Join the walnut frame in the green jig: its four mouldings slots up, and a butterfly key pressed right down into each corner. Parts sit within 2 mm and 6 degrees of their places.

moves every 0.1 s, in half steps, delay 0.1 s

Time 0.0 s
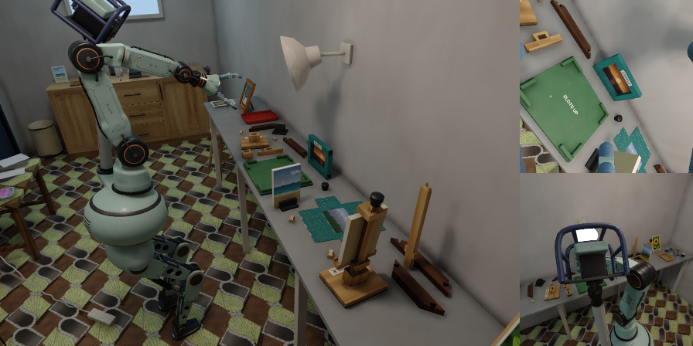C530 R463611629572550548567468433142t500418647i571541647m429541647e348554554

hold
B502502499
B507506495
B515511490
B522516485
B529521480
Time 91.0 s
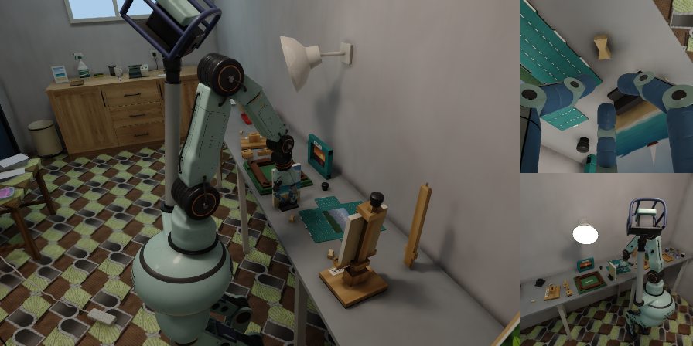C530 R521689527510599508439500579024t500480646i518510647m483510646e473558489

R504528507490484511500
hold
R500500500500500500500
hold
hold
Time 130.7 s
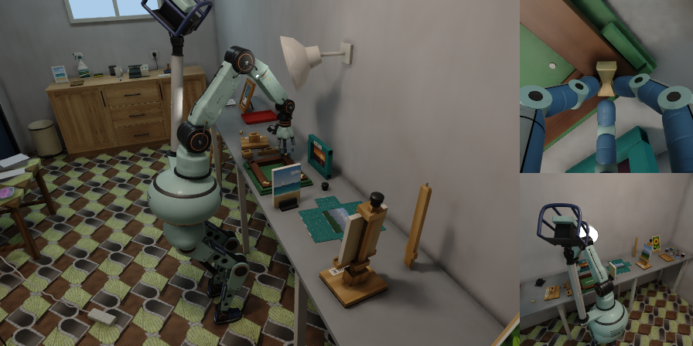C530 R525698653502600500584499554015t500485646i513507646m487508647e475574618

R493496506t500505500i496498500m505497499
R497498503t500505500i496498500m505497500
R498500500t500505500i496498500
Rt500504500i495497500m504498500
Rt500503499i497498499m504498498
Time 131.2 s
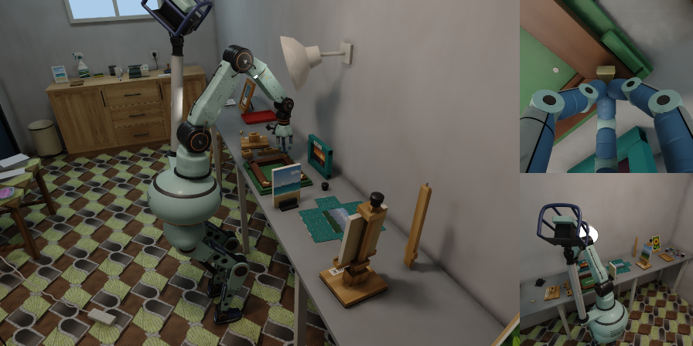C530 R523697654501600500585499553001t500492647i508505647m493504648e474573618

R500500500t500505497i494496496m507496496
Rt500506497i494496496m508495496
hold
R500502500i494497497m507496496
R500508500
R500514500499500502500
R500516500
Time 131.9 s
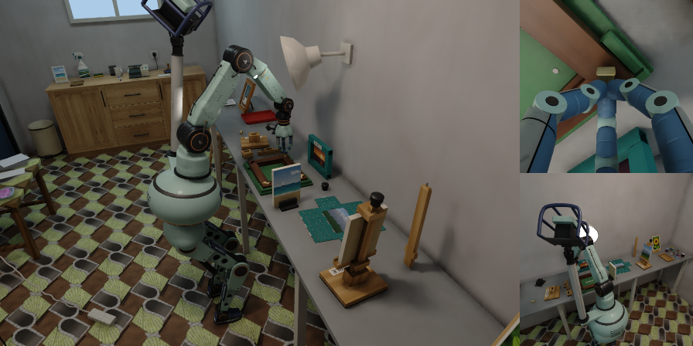C530 R523697654501600500585499553000t500493647i507504647m494504648e474573618

R500522500
R500526500500500500500t500505497m506497497
R498528500t500511494i487493492m514492491
R498530500t500520488i477487483m524486482
R498536499t500525484i471484476m530482475
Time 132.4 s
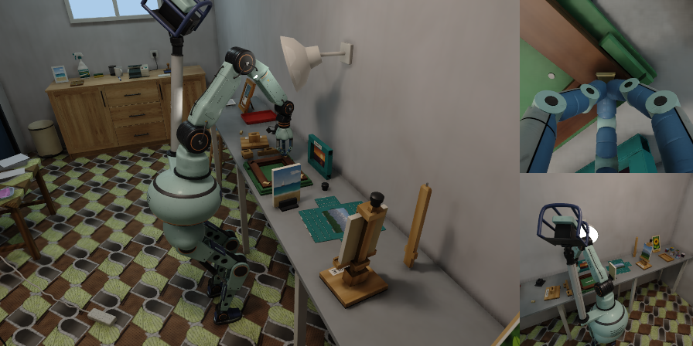C530 R524701654500600500585500553000t500493647i507503647m495503647e476575620

hold
hold
R500516500
R500494502t500523485i472484477m528483476
R498470509503502497500t500515490i480489485m519488484
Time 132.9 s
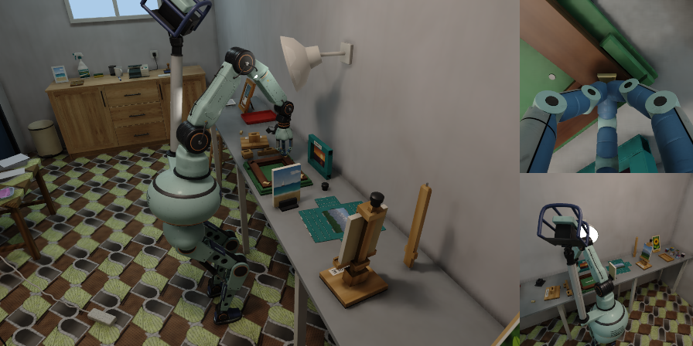C530 R523701654500600500585500553000t500495646i506503646m496504646e476575620

R493448522508504490500t500498497i497499495m502498495
R483446551516508480500t500487500i510506500m489505500
R476454580526512471500t500487501i511507501m488507501
R471464593530512472500
R469470598530512479500
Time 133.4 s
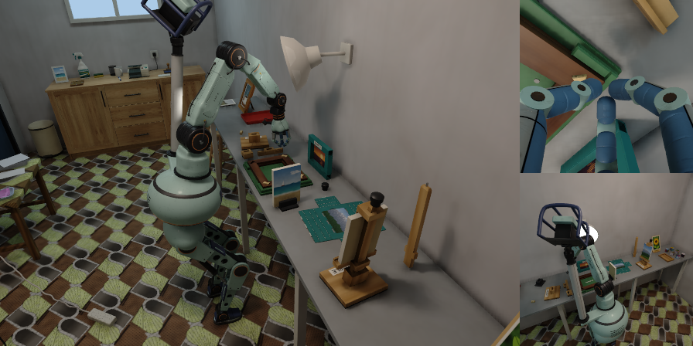C530 R521690665514598511586482547013t500484646i512507645m488507646e466568617

R470474600527512485500m498501500
R470476600523512495500
R466482600521516501500
R466488600520520508500
R464492601521526511500
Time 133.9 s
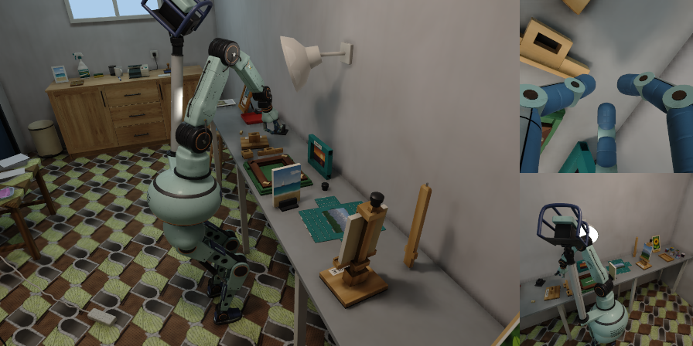C530 R513682692528591530588464529024t500480647i517510647m483510647e460566622

R462492599520530516500
R455494599517534521500
R453498595514536523500
R448506592510536524500
R442514587504534526500
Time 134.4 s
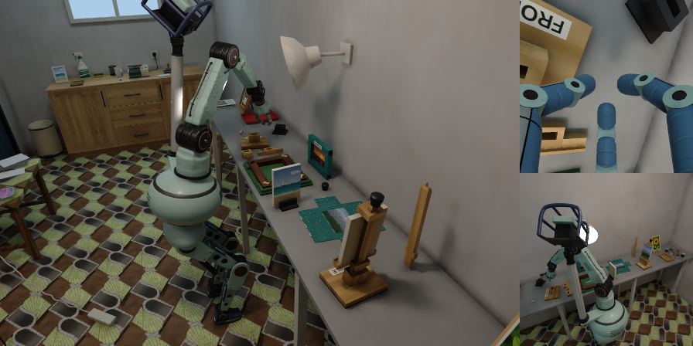C530 R501680719523590537597477497024t500480647i517510647m483510647e458572634

R435520583496532526500
R432524580489532525500
R429526574485532524500
R423528567479530523500
R417534557474530520500
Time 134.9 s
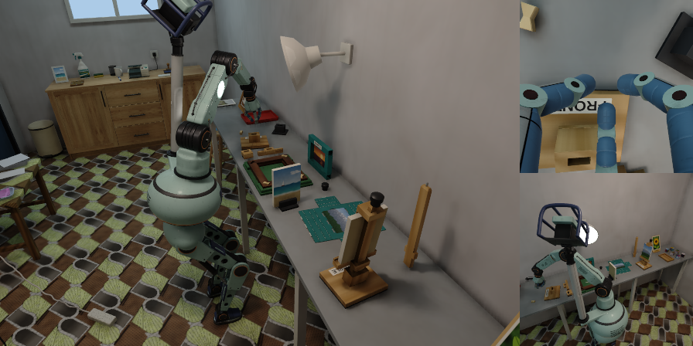C530 R483686742511596526594498466024t500480647i517510647m483510647e455585652

R418540546473528517500
R430540533476524512500
R449532520481518507500
R473518508
R492506502498502500500
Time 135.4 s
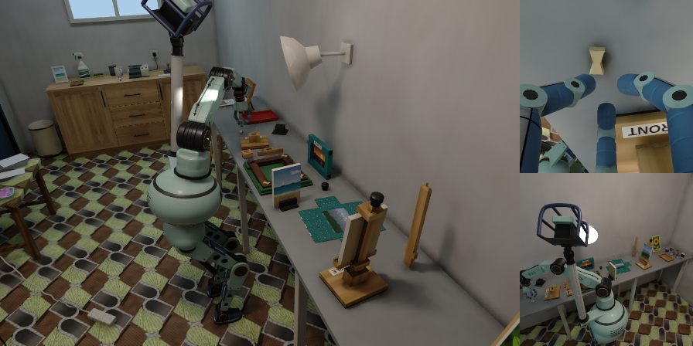C530 R463696752500600501583500445024t500480647i517510647m483510647e448607670

hold
hold
R499518502500504500500
R495534503500506500500
R496536501
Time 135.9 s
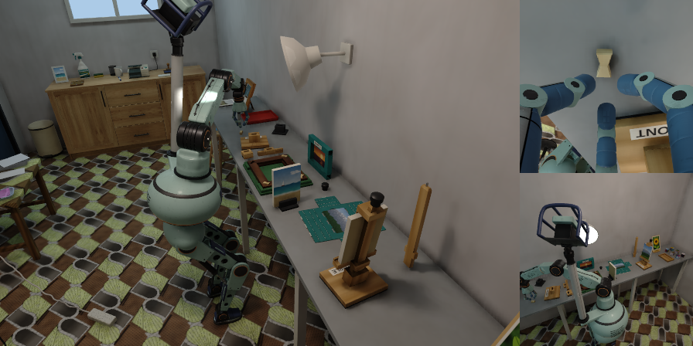C530 R461698752500600500582500443024t500480647i517510647m483510647e447609672

R498530500
R500530498
R500526500
R500520500
R500514500
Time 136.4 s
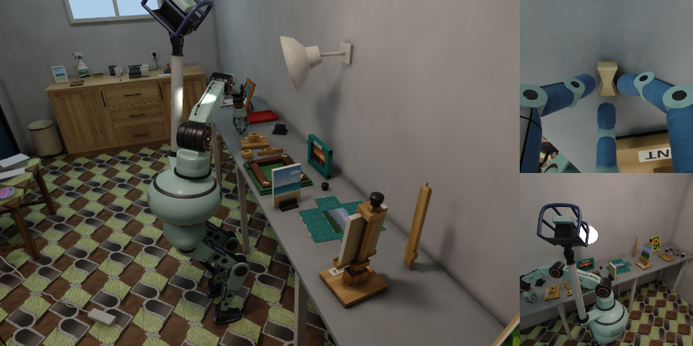C530 R461706753500600500581500442024t500480647i517510647m483510647e447613673

hold
hold
hold
Rt500505500i496497500m504497500
hold
Rt500505500i495497500m504497500
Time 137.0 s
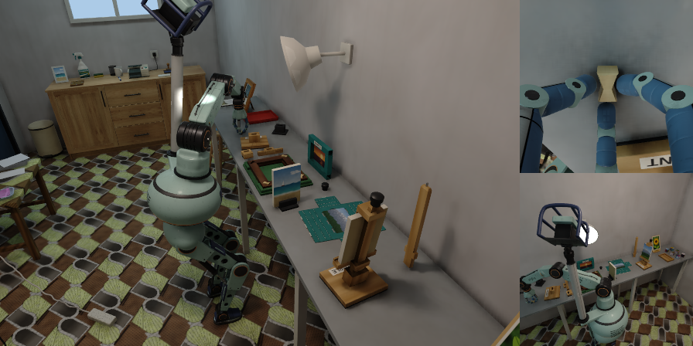C530 R461708753500600500581500442020t500483647i516509647m485509647e448613673

Rt500505500i495497500m505498500
Rt500505500i495498500m505498500
Rt500501499i499499499m501500499
Rt500504497i494497496m505497496
Rt500508496i490494494m510494494
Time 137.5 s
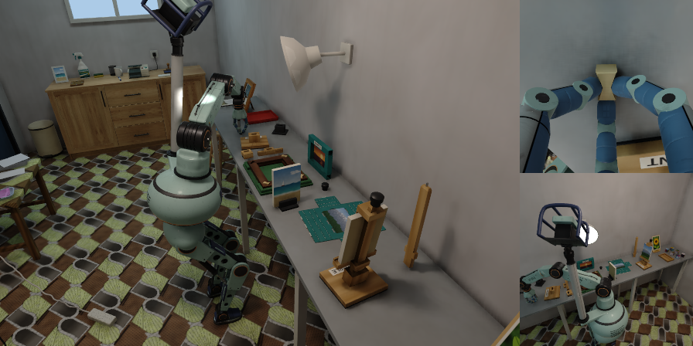C530 R461708753500600500581500442012t500487647i512507647m488507647e448613673

Rt500510495i487492492m512493493
hold
Ri488493493
hold
hold
R505472497504494499500
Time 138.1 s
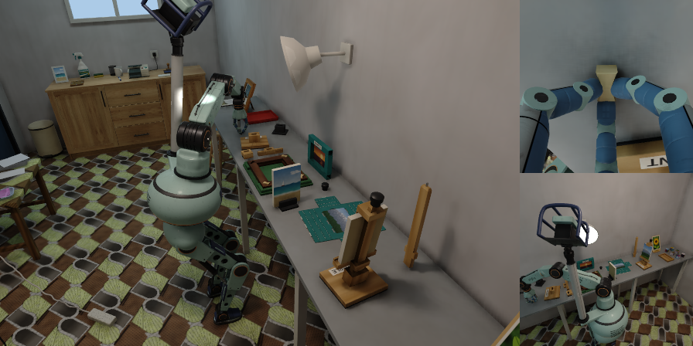C530 R461708753500600500581500442009t500488646i511507646m489506646e448613673

R512442489508482498500
R522430472515460494500
R532432460522442489500
R537436448525432484500
R536444442522430478500
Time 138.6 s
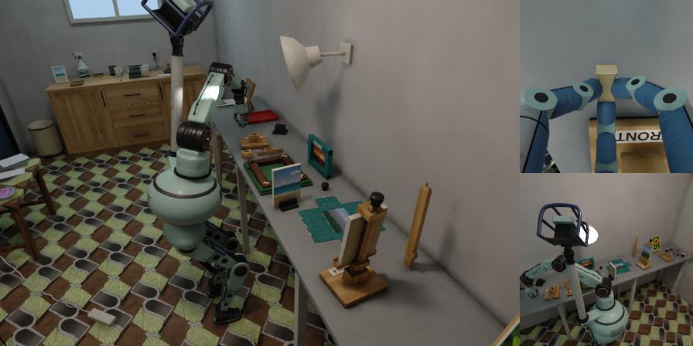C530 R465695748504599512594501466009t500488646i511507646m489506646e450596663

R533450433517430476500
R531454423510432473500
R529458413505432470500
R526464408503432469500
R522474402499430467500
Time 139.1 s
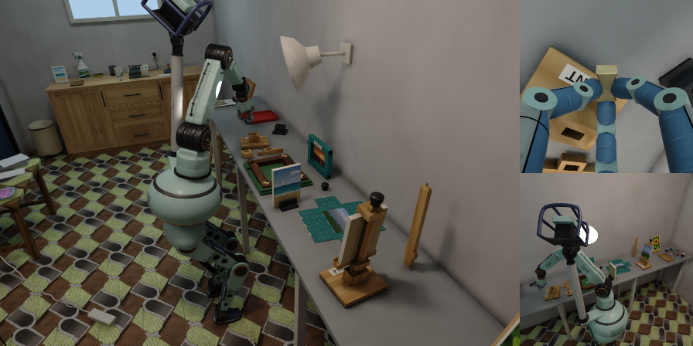C530 R475681729512594532593478529009t500488646i511507646m489506646e451573640

R520484401492432467500
R521496396486434468500
R520506391482434469500
R517512387479432470500
R513516388473434473500
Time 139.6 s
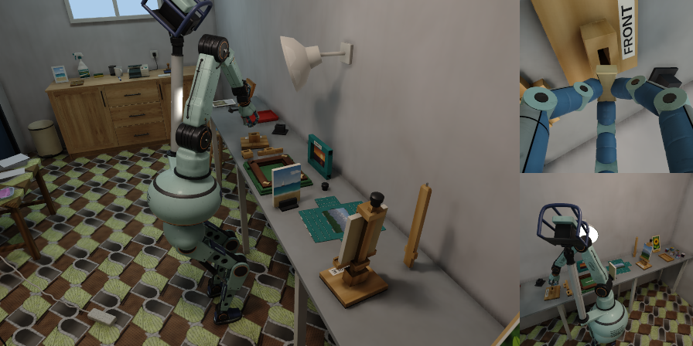C530 R481678701518591537547459578009t500488646i511507646m489506646e449561619

R511520389470436478500
R509522389470438485500
R506526388469440489500
R503532390468444495500i489492493
R499538391466448504500
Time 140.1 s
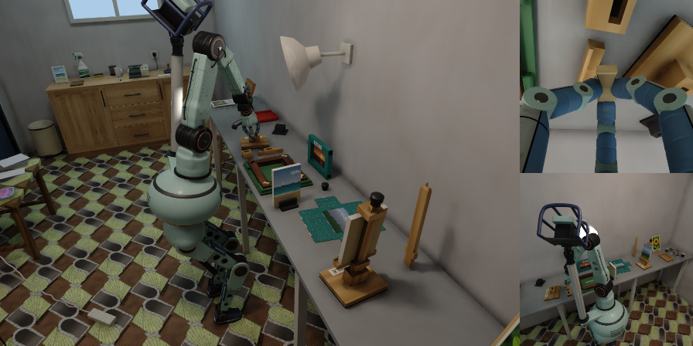C530 R484683670518595525485478596009t500488646i511507646m489506646e447557606

R499540398466452512500
R499536418469462518500
R500528440475472518500
R500518467484484512500
R500506490
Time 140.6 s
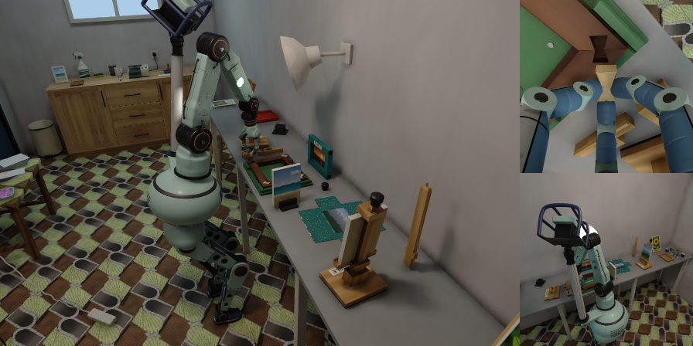C530 R483693645502600503448498586009t500488646i511506646m489506646e451558607

hold
hold
R499510496500502502500
R500518492499502502500
R501522494
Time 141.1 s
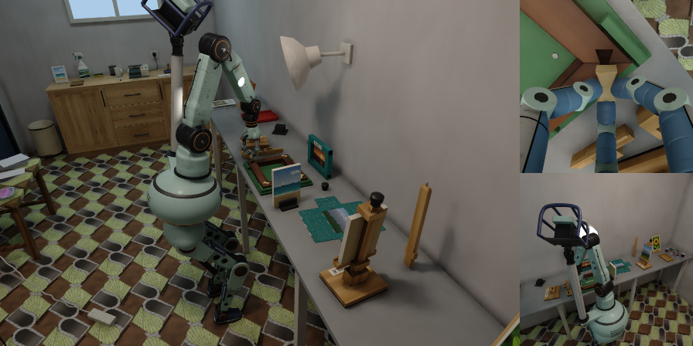C530 R483695643499600500447499585009t500488646i511506646m489506646e453559608

R500524498
R500520498
R500516498
R500512500
R500510500
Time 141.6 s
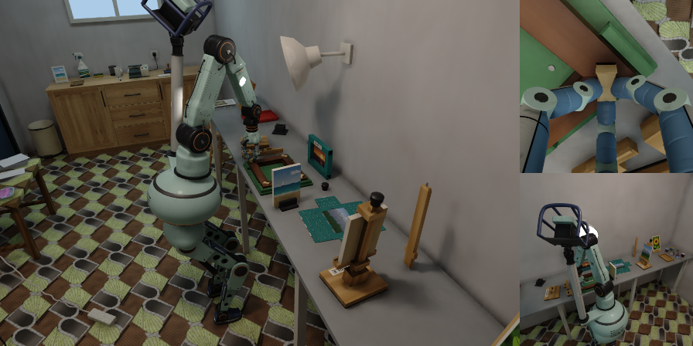C530 R483700642499600500447500585009t500488646i511506646m489506646e457561611

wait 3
Rt500505498i494496497m505497498
Rt500501500i499500500m501500500
Rt500498500i502501500m498501500
R498498500t500498500
R498488500
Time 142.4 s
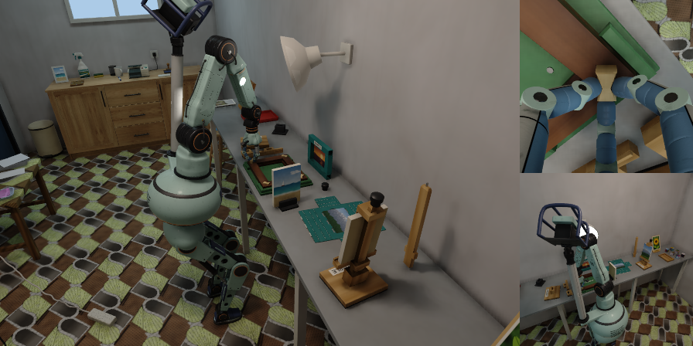C530 R483701642499600500447500585013t500486647i512507646m488507646e458562612

R500478498i496498500m499501500
R497480495i497498501m499501501
R494488491i496498501
R496494491i496498500
R497498495501500498500i495497500
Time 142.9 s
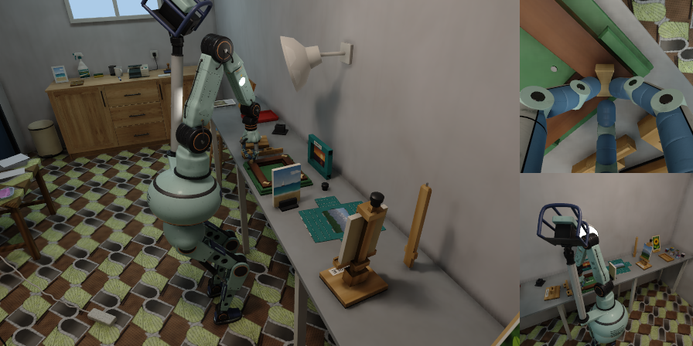C530 R482697641499600500447500585012t500485647i510505647m486508647e454560609

Ri495497500
Rt500508496i490494493m511494494
Rt500505500i497499499m505497500
Ri500500501
Rt500502501m502499501
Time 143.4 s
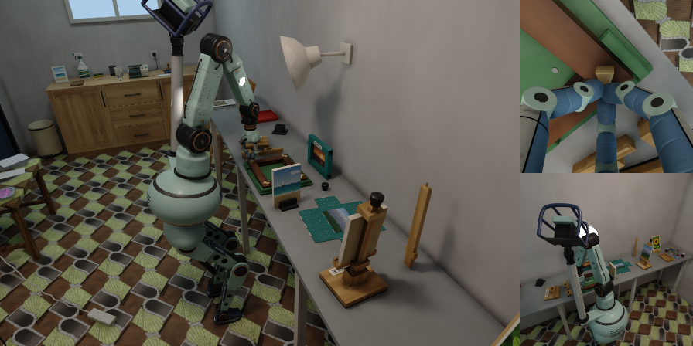C530 R481697640500600500447500585002t500489646i503502646m490506646e453559608

Rt500505500m504497500
Rt500506500m505497500
R500506498t500506499m505497499
R500512498t500505498i495496497m506497497
R500516500t500505497i494495496m507496496
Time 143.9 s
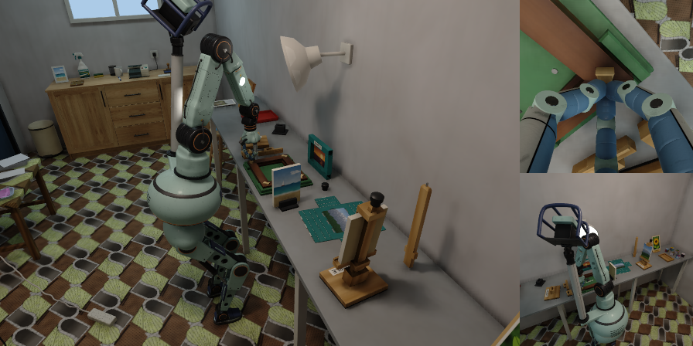C530 R481698640500600500447500585000t500492648i505504648m492504648e454559608

R500518500t500505497
R500522500
R500524500
R500524500t500513493i485491490m516492490
R500530500t500521487i475485480m525486481
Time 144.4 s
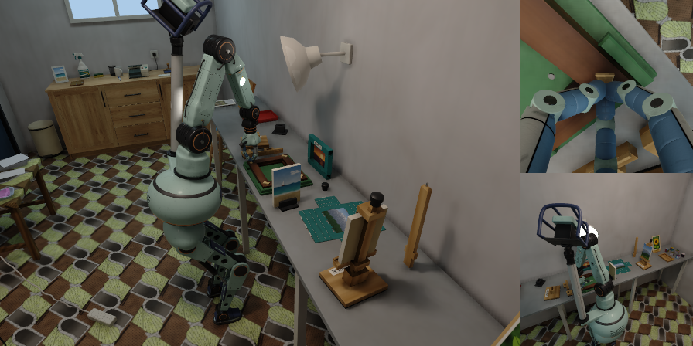C530 R481701640500600500447500585000t500492647i504503647m493503647e456561611

R500532500t500524484i471483475m529484476
Ri472483476
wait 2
R500512500
R500494498t500522486i473483477m528486478
R500470498t500510493i485490488m516492488
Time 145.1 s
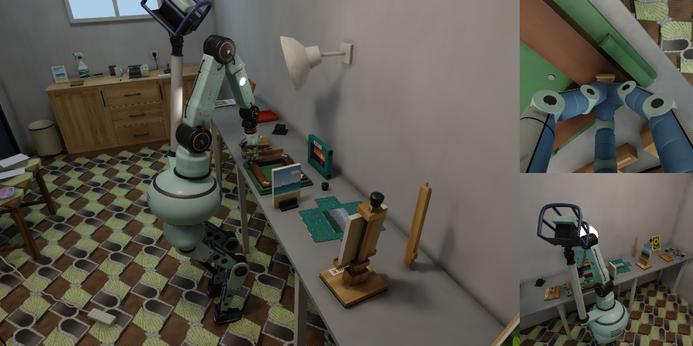C530 R481701640500600500447500585000t500494646i503503646m493502646e456561611

R500444500t500488499i511505498m492506498
R500424500t500468502i526514501m474516501
R500414500t500472502m475516502
R502418501t500479501i523513502m479513502
R502432501
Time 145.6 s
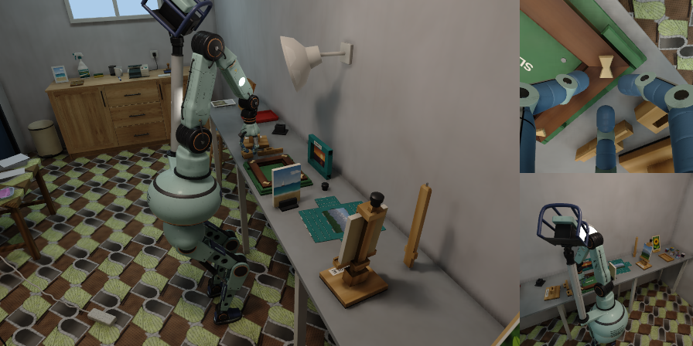C530 R481686640500600501447500585041t500468647i522513647m475514646e445555600

R500460500
hold
Rt500499500
hold
hold
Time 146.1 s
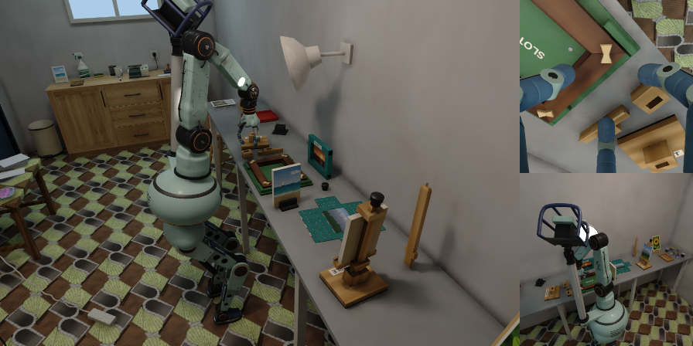C530 R481676640500600500447500585063t500460647i534520647m466520647e439554594

hold
hold
hold
hold
hold
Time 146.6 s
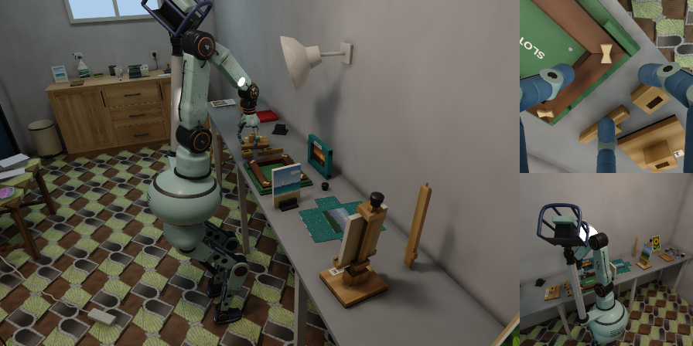C530 R481676640500600500447500585064t500460647i534520647m466520647e439554595

hold
hold
hold
hold
hold
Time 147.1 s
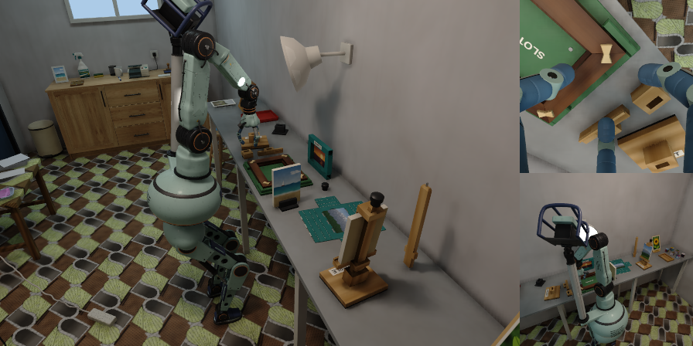C530 R481676640500600500447500585064t500460647i534520647m466520647e439554595

done
